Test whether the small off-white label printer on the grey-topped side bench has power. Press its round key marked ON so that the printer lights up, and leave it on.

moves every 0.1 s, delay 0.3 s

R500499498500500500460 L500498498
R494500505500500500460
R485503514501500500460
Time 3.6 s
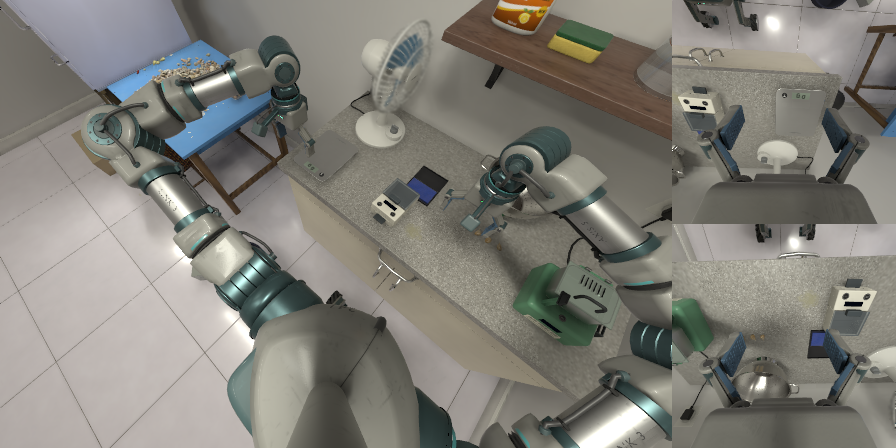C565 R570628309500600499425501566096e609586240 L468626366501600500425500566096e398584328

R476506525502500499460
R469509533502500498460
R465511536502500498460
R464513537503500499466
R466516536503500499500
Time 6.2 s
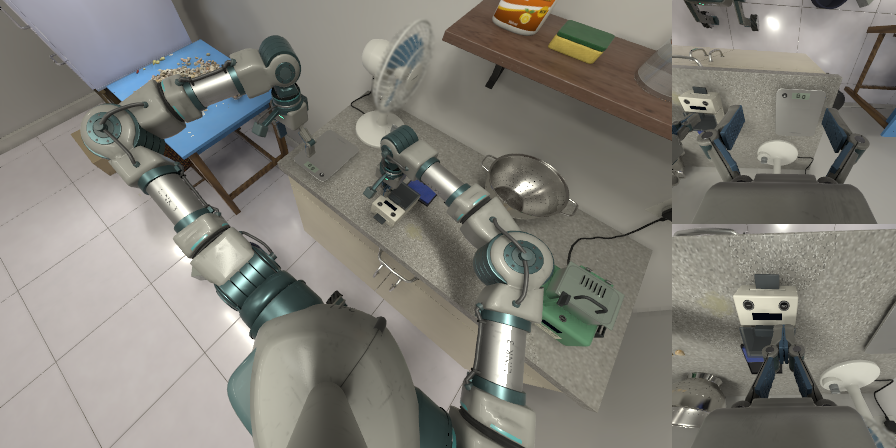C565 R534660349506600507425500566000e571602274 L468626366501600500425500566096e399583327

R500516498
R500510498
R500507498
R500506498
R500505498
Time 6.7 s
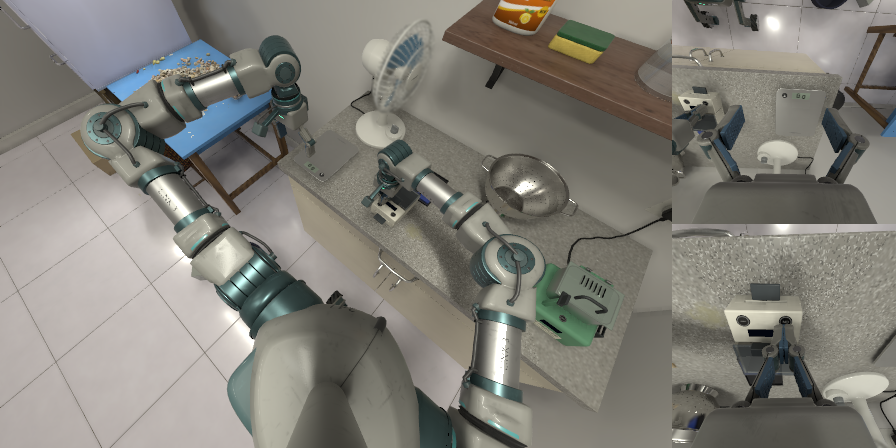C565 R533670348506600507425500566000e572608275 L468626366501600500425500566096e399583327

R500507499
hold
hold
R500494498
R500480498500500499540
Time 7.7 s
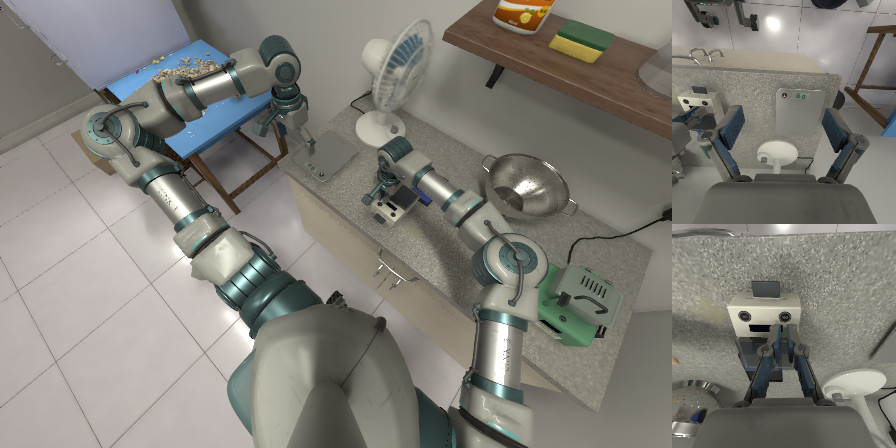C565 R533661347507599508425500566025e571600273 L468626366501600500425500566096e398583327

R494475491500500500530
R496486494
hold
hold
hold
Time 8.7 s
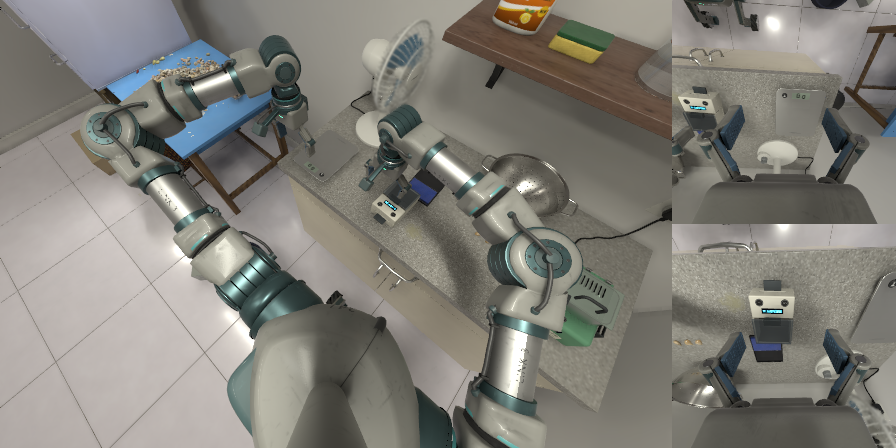C565 R529642343507600507425500566096e571591272 L468626366501600500425500566096e399583327

hold
hold
hold
hold
hold
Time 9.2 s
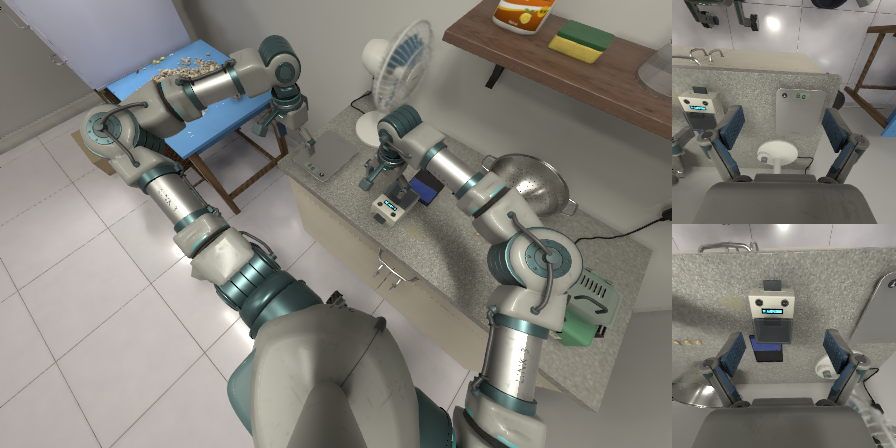C565 R529643343507600507425500566096e571591272 L468626366501600500425500566096e399583327

done
